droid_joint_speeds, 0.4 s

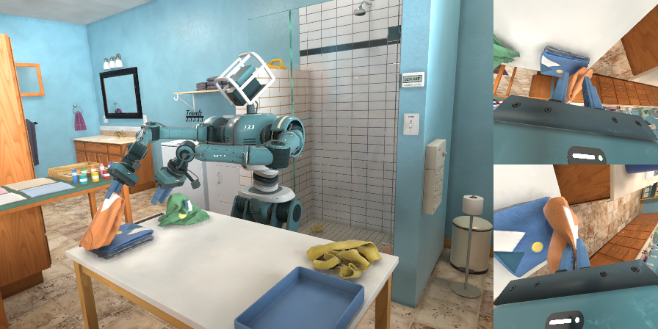R joints 99 40 -105 90 60 -55 152, 652 -203 1039, 68 1 -73, 73 1 68, 6. L joints 85 26 -80 77 92 -62 -30, 596 21 1044, 26 -52 -81, 96 23 16, 27. Torso joints 425. Base. Camera 1258 973 1382, -76 -62 -20, -63 78 -5

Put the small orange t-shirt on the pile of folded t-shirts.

[-0.08, 0.15, -0.02, 0.32, -0.32, -0.01, 0.29, 0.93, 0.00, 0.00, 0.00, 0.00, 0.00, 0.00, 0.00, 0.76, 0.000, 0.000, 0.000, 0.000]
